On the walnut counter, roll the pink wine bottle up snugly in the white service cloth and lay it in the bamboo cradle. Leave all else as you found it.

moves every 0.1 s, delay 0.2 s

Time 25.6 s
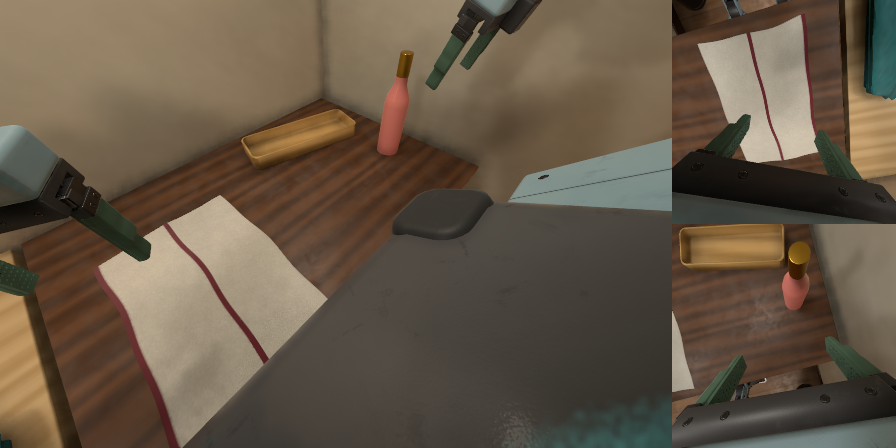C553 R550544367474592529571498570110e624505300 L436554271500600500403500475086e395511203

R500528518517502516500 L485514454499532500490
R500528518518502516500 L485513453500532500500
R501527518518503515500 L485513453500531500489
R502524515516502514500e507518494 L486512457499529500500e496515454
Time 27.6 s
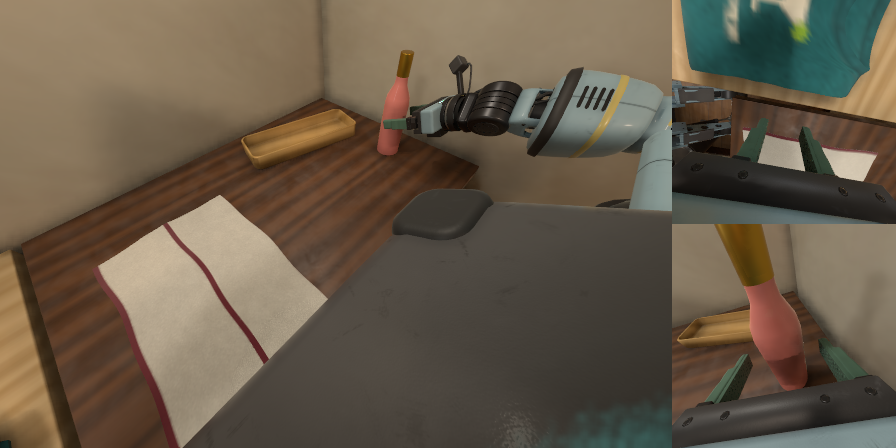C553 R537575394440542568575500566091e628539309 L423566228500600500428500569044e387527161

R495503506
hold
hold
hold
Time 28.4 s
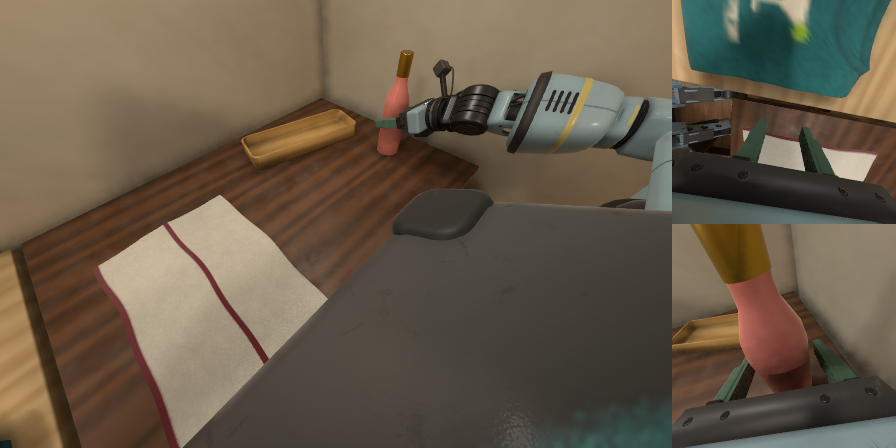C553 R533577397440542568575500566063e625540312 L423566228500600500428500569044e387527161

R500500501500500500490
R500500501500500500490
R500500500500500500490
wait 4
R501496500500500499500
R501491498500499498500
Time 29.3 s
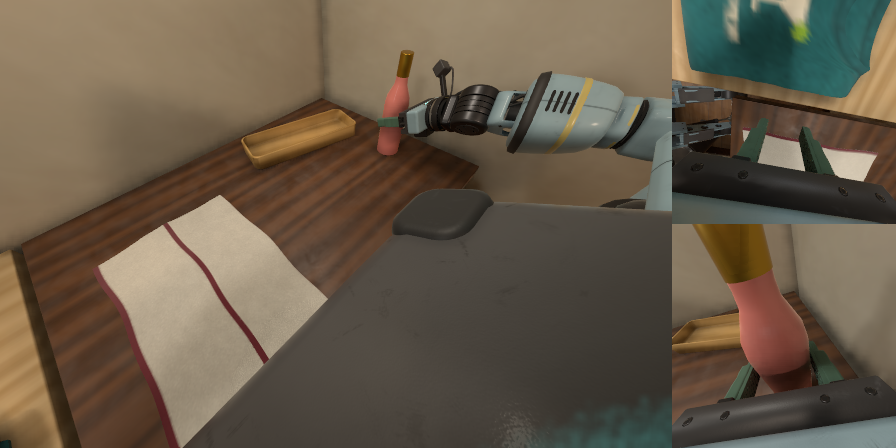C553 R533577397440542568575500566060e625540312 L423566228500600500428500569044e387527161

R497484491500496496500
R491481482500494493500
R480487472500491488500e499494502
R471493464500488484500e493498510
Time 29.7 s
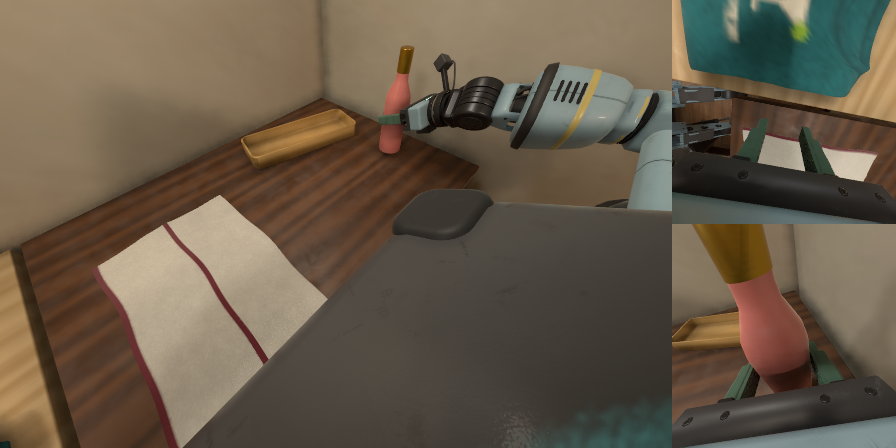C553 R533574395440546566573496569060e626536311 L423566228500600500428500569044e387527161

R465497460500486482500e490499516
R463500457499485481500e482500524
R462501456499485481500e476504530
R463501456499485481500
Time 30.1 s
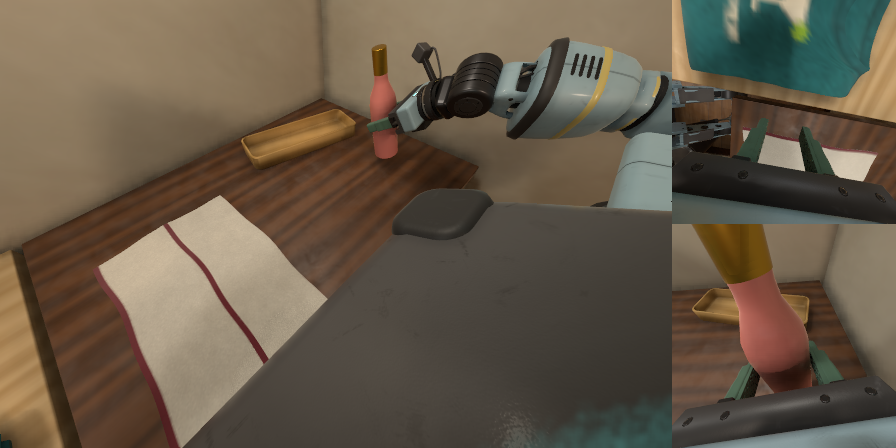C553 R521572379443561555556480580060e621536318 L423566228500600500428500569044e387527161

R463502457499485481500
R463504457500485481500
R463504456500485481500
R463504457499485481500e435507538
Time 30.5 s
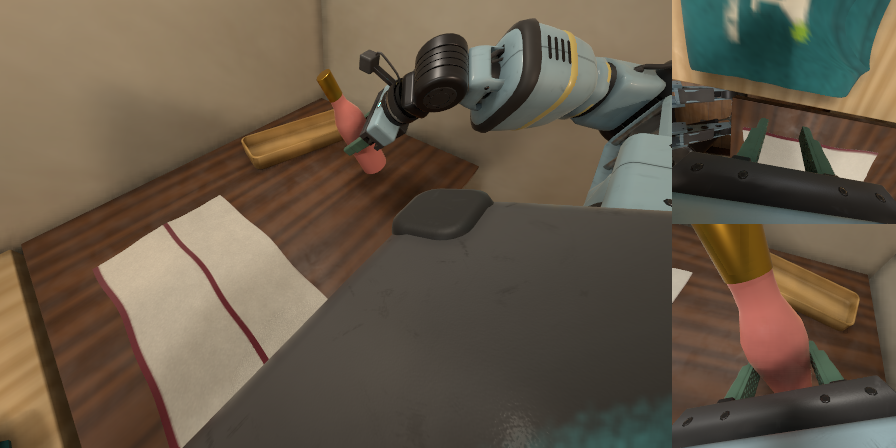C553 R505573360453578542528468590060e604539335 L423566228500600500428500569044e387527161

R464504458499485480500e428502533
R464504458500485480500e422500526
R464504457500485481500e418499517
R465505457499486481500e421495509
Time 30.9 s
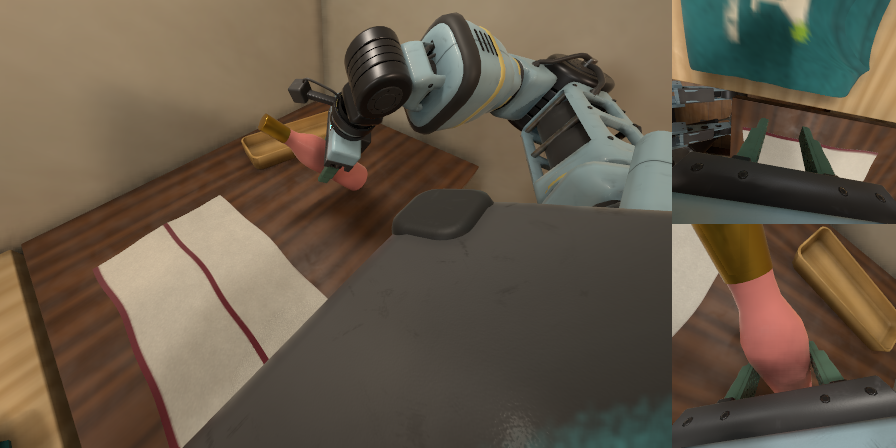C553 R490576341471590532496465594060e573541349 L423566228500600500428500569044e387527161

R466505458499486481500e424483500
R466505458499485481500e426470491
R466506458499485481500e429464483
R466506459499486482500e431467474 Le500500499
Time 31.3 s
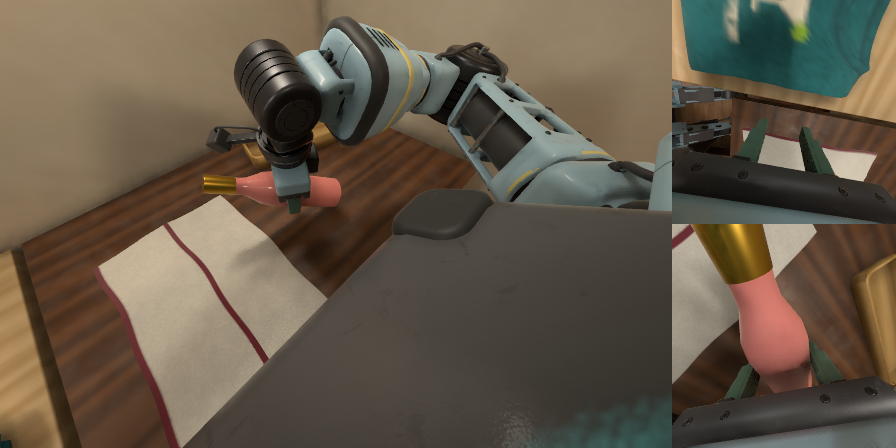C553 R474580323493596527466472590060e538534349 L423566228500600500428500569044e387527161

R467506459499485482500e434472467
R469507462499486483500e440481463
R473510468500488485500e449488463
R479513475500491488500e460495467
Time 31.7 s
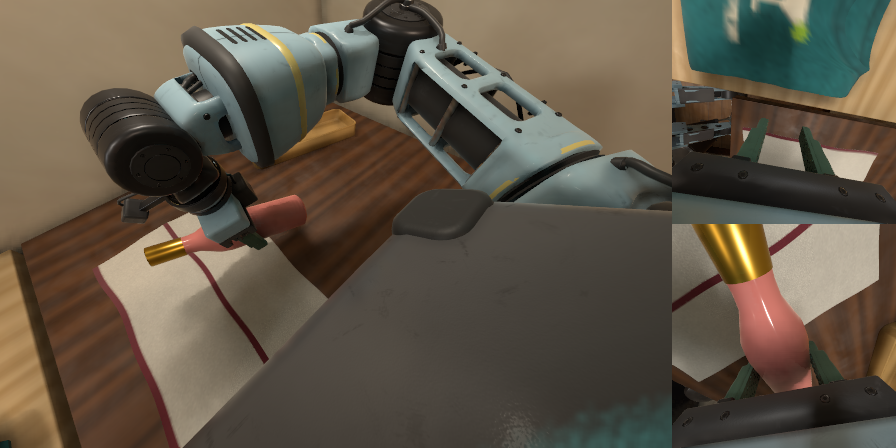C553 R460583305515595527441487579060e509523335 L423566228500600500428500569044e387527161

R486516482499493492500e472506477
R491516488499495495500e482512486
R494513493500497497500e489509491
R496507495500499498500e492505493
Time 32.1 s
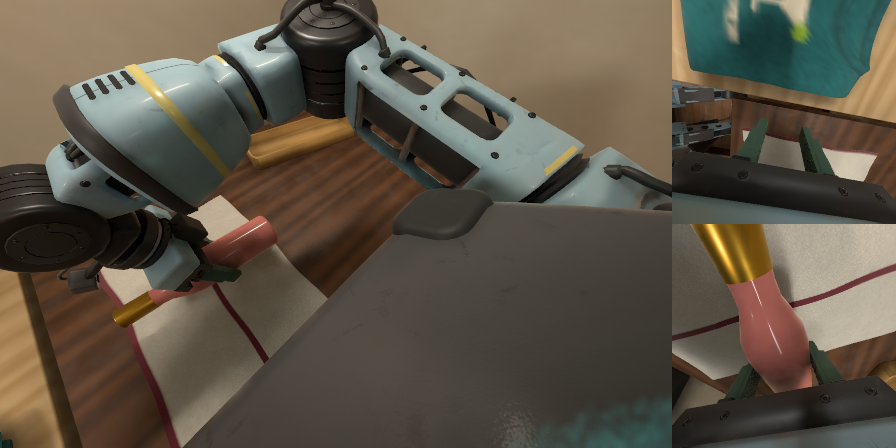C553 R452591295527592530429498571060e496525325 L423567228500600500428500569044e387527162

R498502497e496501496
hold
hold
hold
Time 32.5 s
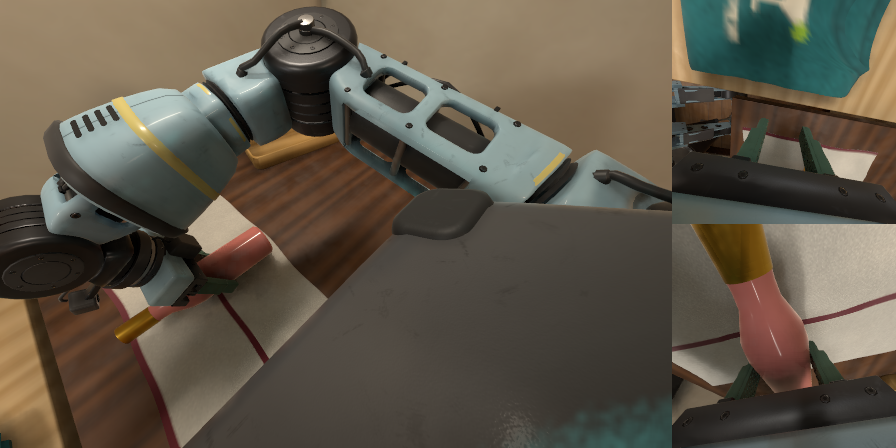C553 R450594294529591530428500570060e494526323 L423566228500600500428500569044e387527161

R500499499
R500501499
R500503499
R500503500
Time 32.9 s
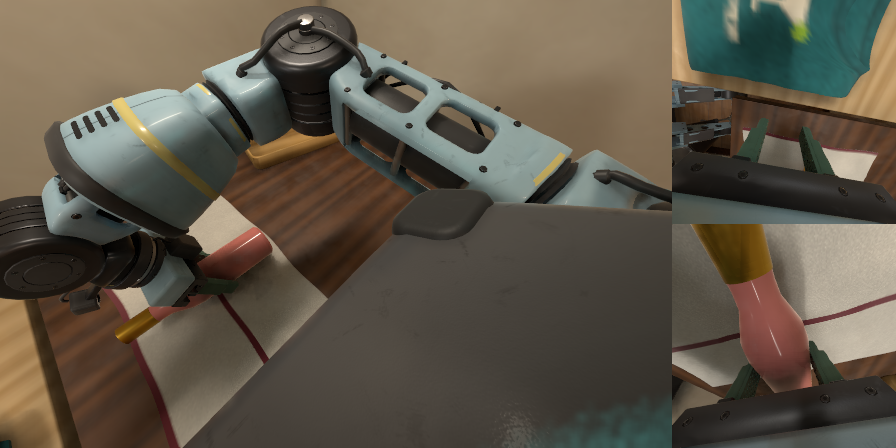C553 R450594293529591530428500570060e494526323 L423566228500600500428500569044e387527161

R500503500
R500503500
R500504499
R500504499
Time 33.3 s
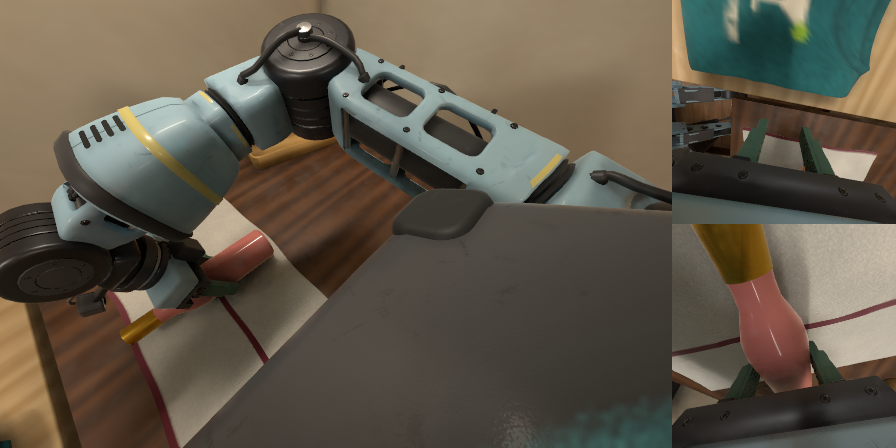C553 R450597294529591530428500570060e493528323 L423566228500600500428500569044e387527161

R499504499500499500500
R500498500500500500500
hold
hold
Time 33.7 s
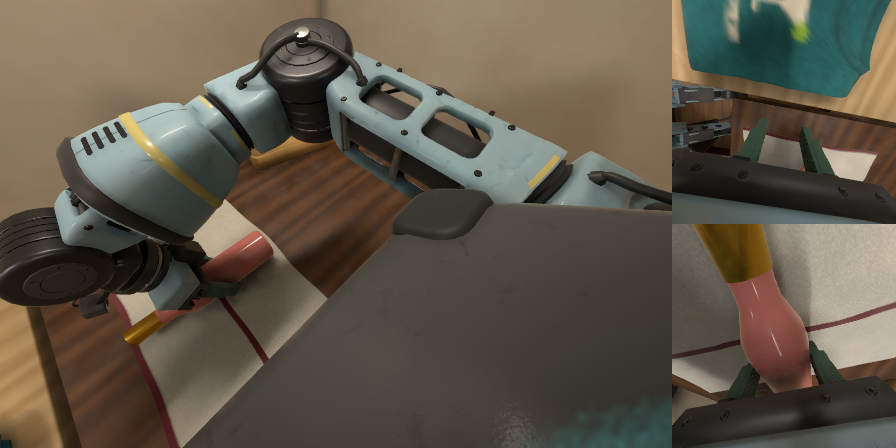C553 R450597293529591531428500569060e493528322 L423566228500600500428500569044e387527161

R500498499
hold
hold
R500500500500499500519
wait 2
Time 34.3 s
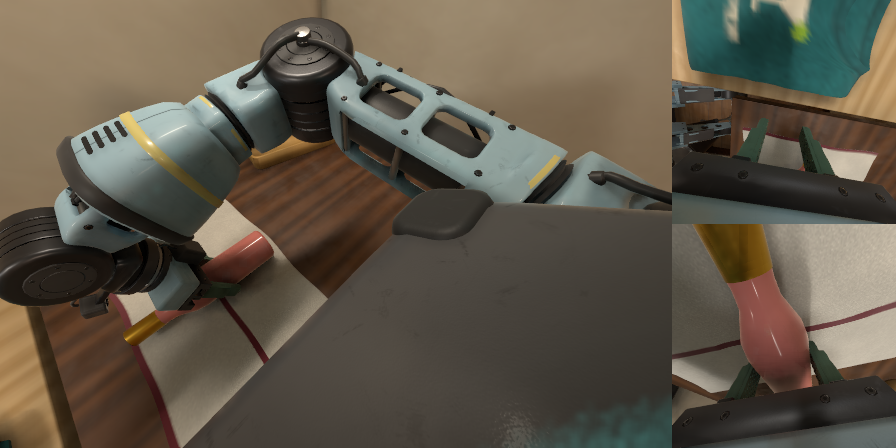C553 R450597293529591531428500569061e493528322 L423566228500600500428500569044e387527161

hold
R500498500 L501501501
R499493499499500500500 L505504502
R498485498498500501500 L510509504
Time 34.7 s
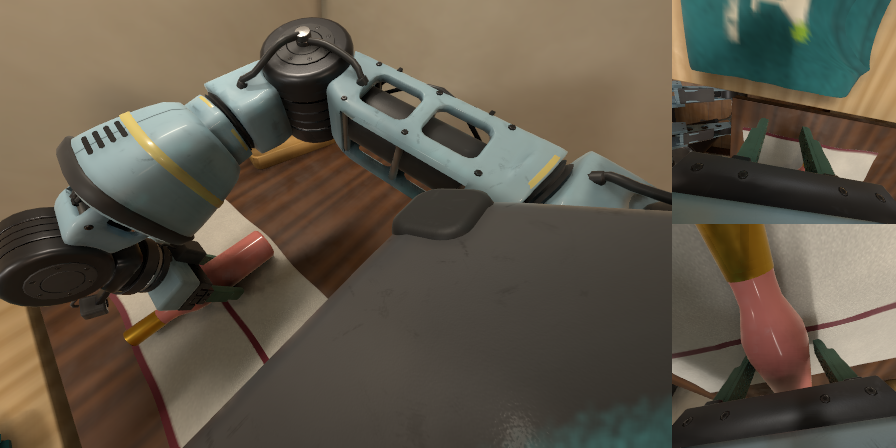C553 R450597293529591531428500569079e493528322 L423566228500600500428500569044e387527162

R498475497498500502500 L515514507
R501471496497500503500 L520517510
R508473494495500505500 L523520511
R518480493493500506497e522486517 L523520511
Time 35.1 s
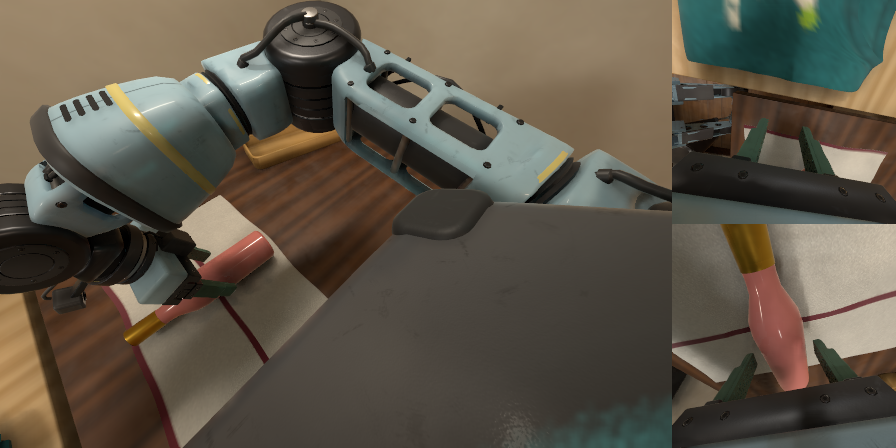C553 R450587292526592528428500569079e495523324 L430572231500600500428500569044e386529169

R529489491492500508500 L524521511
R538497489491500509491 L524521511
R542504488490500508500 L524521511
R542510488490500507491 L523520511e504506532
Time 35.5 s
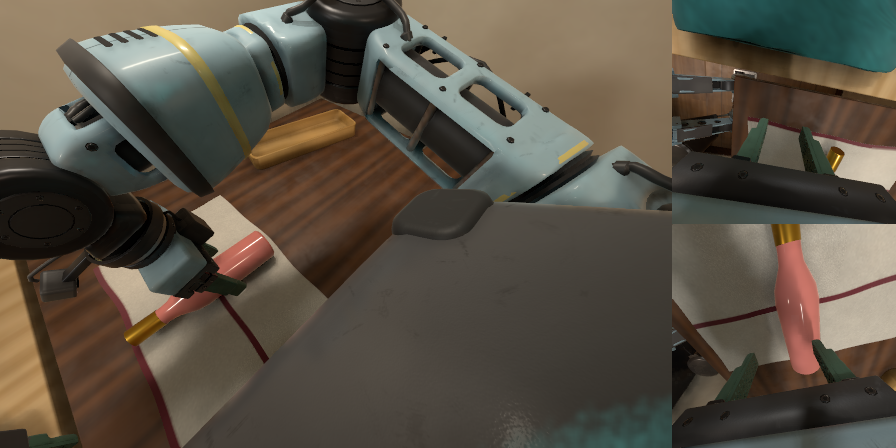C553 R462582288514598517427499569067e508520334 L440582236500600500428500569044e385532182

R540517489492500507500 L522520510
R538521489494501506493 L520519509500500500500
R534522490495501504500e523514513 L516518508
R527521491496500503493e517512509 L511516506
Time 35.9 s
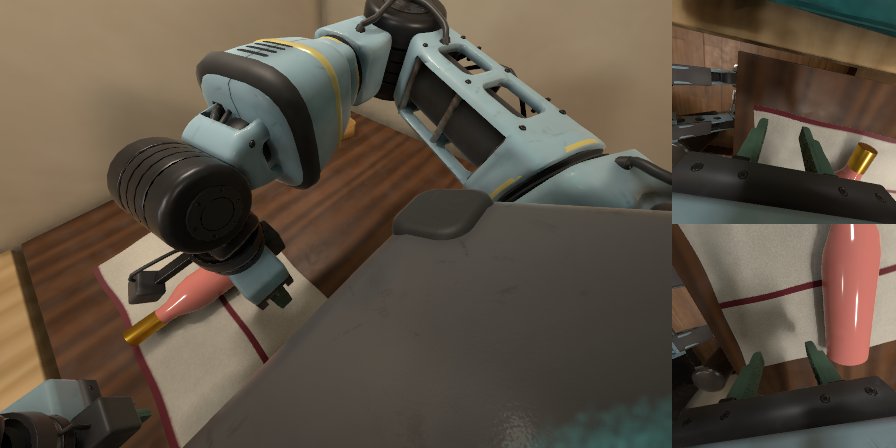C553 R480588283503600504428499569051e522526343 L450590240500600500428500569044e387535196

R518519493497500502500 L508514504
R510515495 L506512502
R505510497 L504508502
R502506498 L502504501
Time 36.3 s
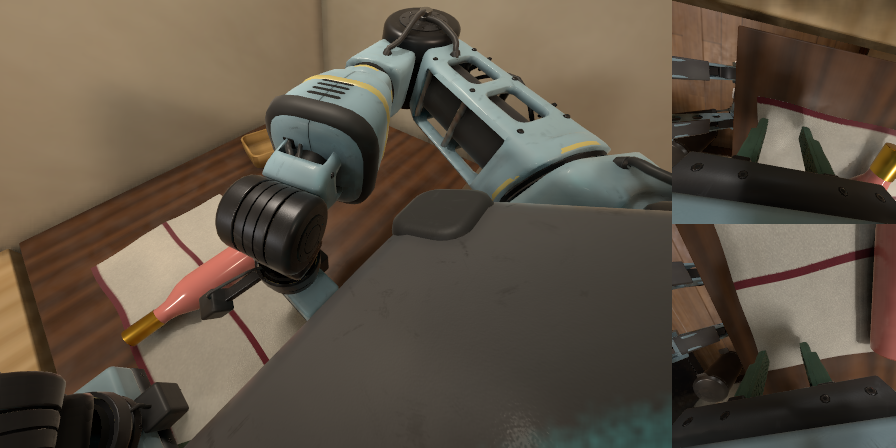C553 R488595280500600500428500569044e527530346 L454596242500600500428500569044e389539201

hold
hold
R500501500 L500501500
R500504500 L500505500
R500508500 L501508499
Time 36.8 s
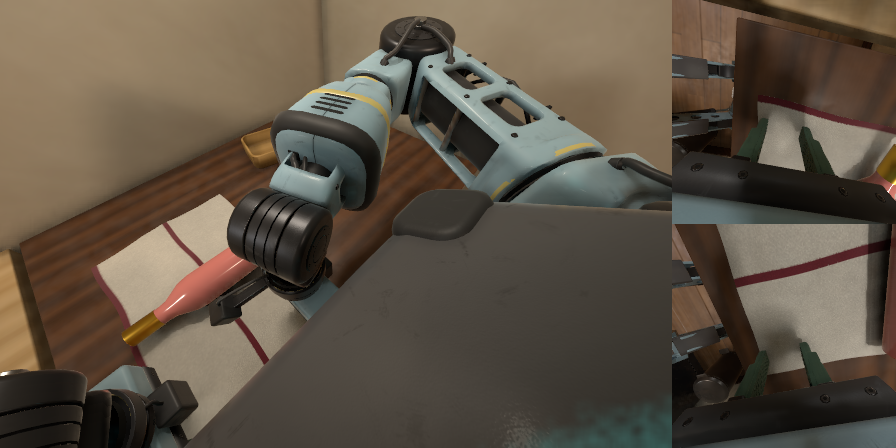C553 R489597279500600500428500569044e527531346 L455597243500600501428500569044e389540202

R500508500 L501507499
R500505501 L500505500
R499505501
R499504502500500500490 L499503501500500500490
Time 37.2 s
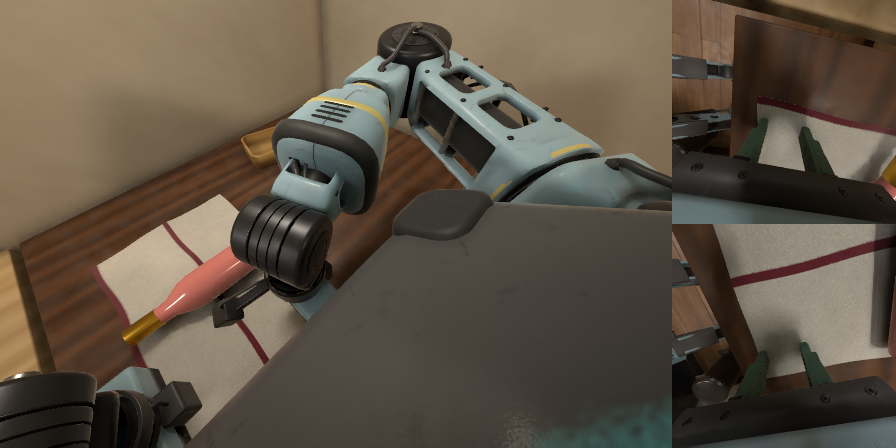C553 R489599279500600500428500569044e526532346 L455599243500600500428500569044e389541202

R497503503500500500490 L497503502500500500490
R496503504500500500490 L496502504501500501490
R496503504 L496502504501500501490
R496503504500500500490 L496503504500500500490
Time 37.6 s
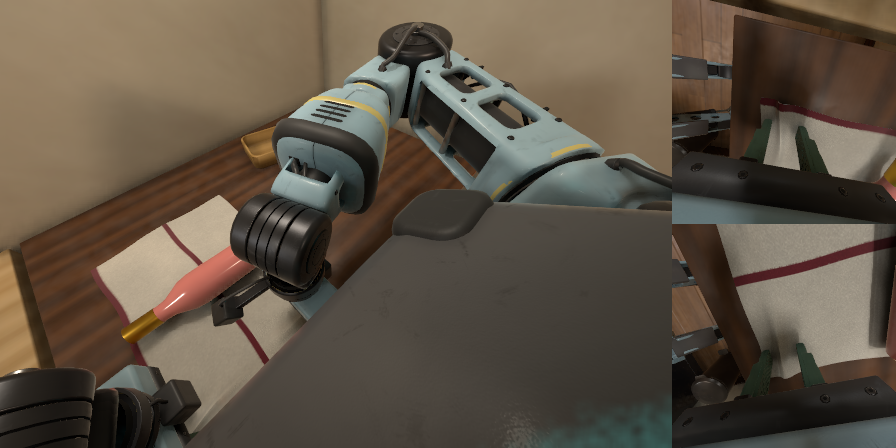C553 R488599280500600500428500569029e527532346 L454599243500600500428500570030e389541202

R496502505 L495502505500499500490
R496502504500500500491 L495502505500499501490
R496503504 L495502504
R497503504500500500495 L496502504501500500495
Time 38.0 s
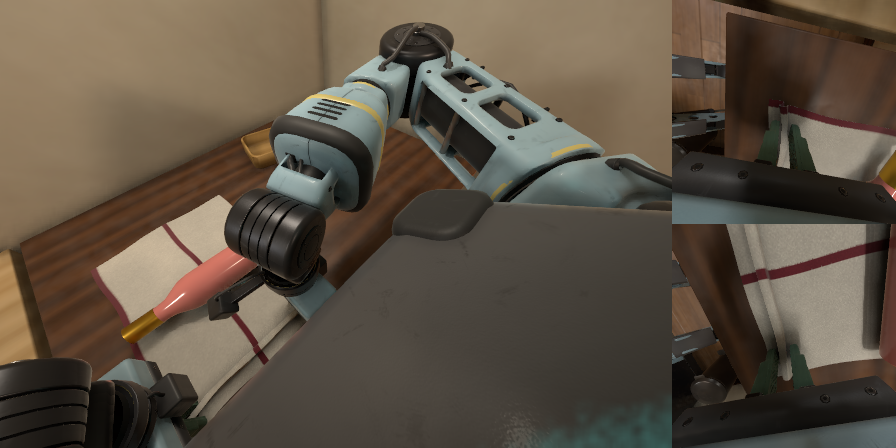C553 R487599281500600500428500569012e527533346 L453599245500600500428500569010e389541202

R497503504500500500495 L496502504501500500495
R497503503 L496503503
hold
hold
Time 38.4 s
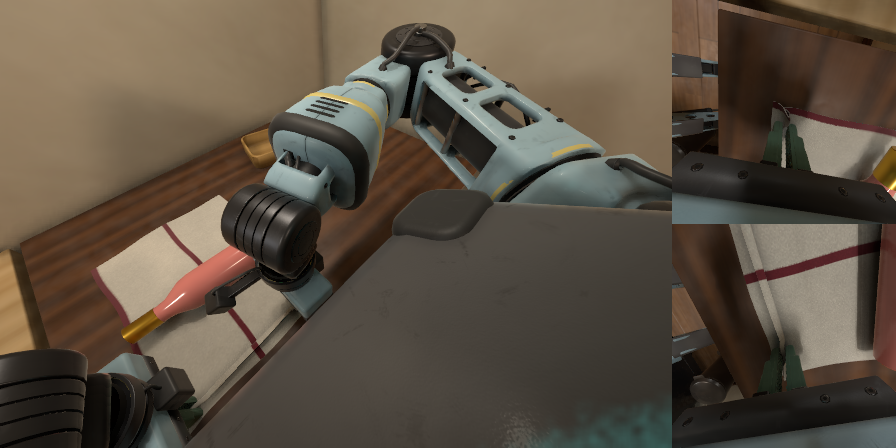C553 R486599283500600500428500569007e528533346 L452599246500600501428500569007e388541201

hold
hold
R498495503 L497495502
R496486504 L495487505
R494475506 L492475508
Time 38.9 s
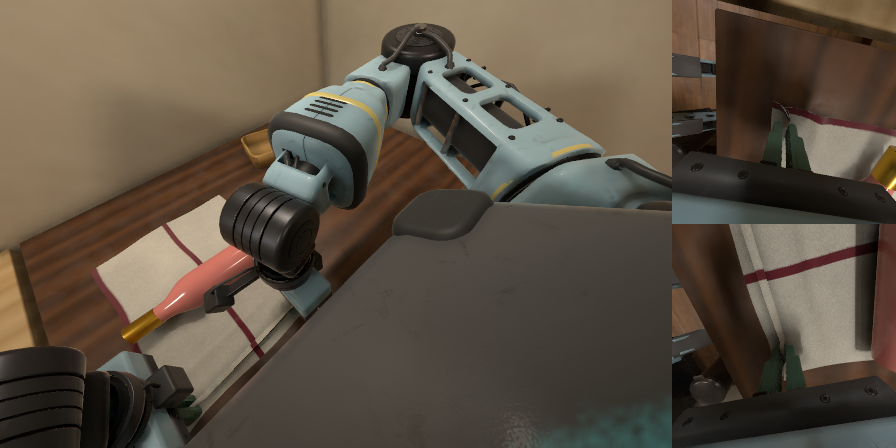C553 R485598283500600500428500569007e528532346 L451598246500600500428500569007e388541201

R491467509e505478499 L489467510499500500500e500489498
R486465513 L485465514e501478498
R481468518 L481468518e501473497
R478473521 L478472522
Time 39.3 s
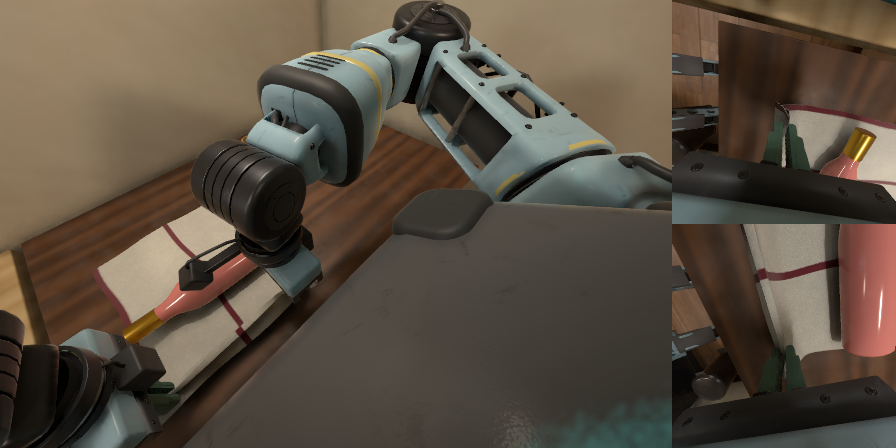C553 R481586287500600500428500569007e530525346 L446586251500600500428500569007e388534200

R475476524 L476477525
R474485526 L474485526
R472491527 L471490527
R472502527 L471501527
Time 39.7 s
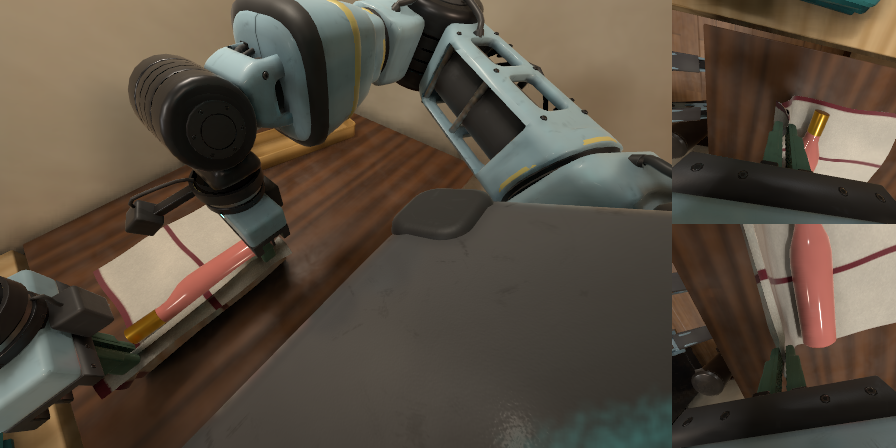C553 R470576298500600500428500569007e530522346 L435576262500600499428501569006e389530201

R473511526e491506498 L473511526
R477520523 L477520523e502507508
R482524518 L481524517e501508505
R487523513 L487522513501500501500
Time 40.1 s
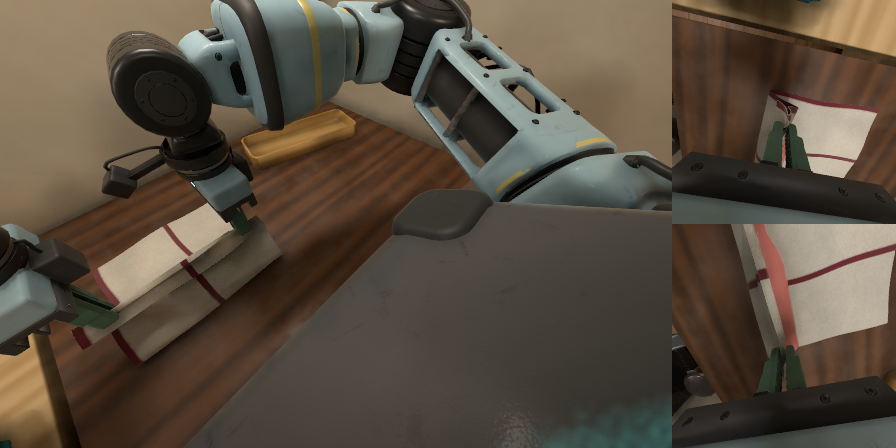C553 R458579309501600500428501569007e526524344 L424579272500600499428501569006e390531204

R491519508 L491520509
R494512506 L494512506
R497508504 L496508503
R497504503 L496504503
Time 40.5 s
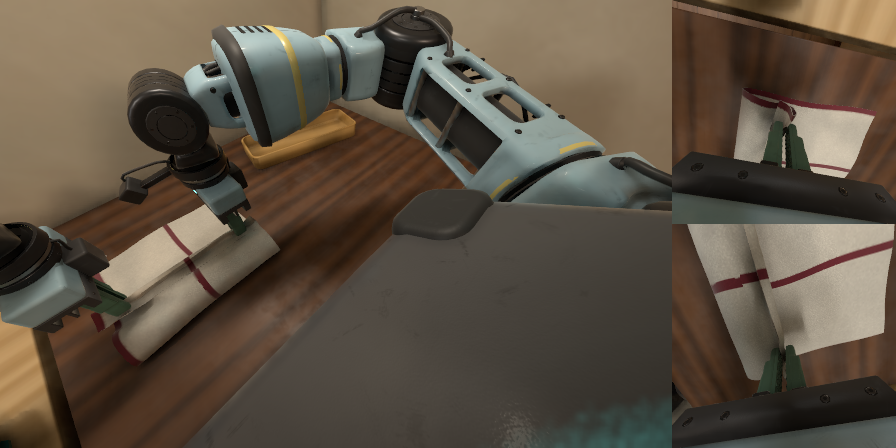C553 R454588313500600500428500569007e524529344 L419587277500600500428500569006e390536206

R496501503500500500507 L496501503500500500508
R496500504 L496500504
R496500504500500500514 L496499504500500500513
R497498503 L497497503
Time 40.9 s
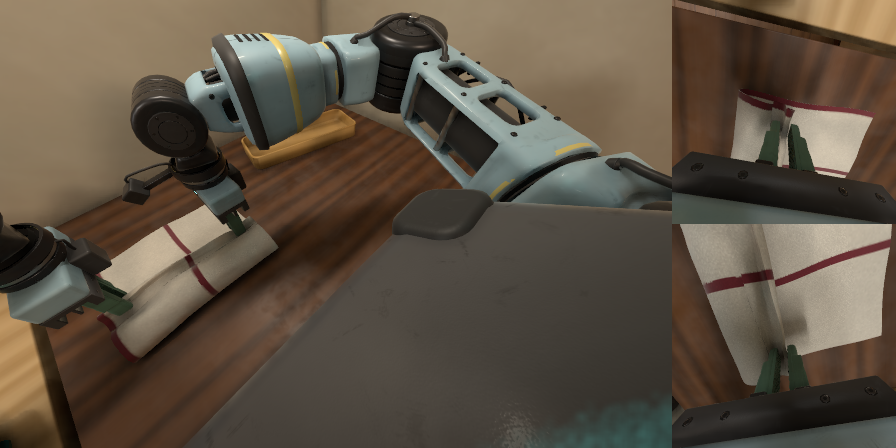C553 R452589315500600500428500569014e523530344 L417588278500600500428500569015e390536206

R498495502 L498495503
R499493501 L499492502
R499492500 L499489501
R499489497 L497482498
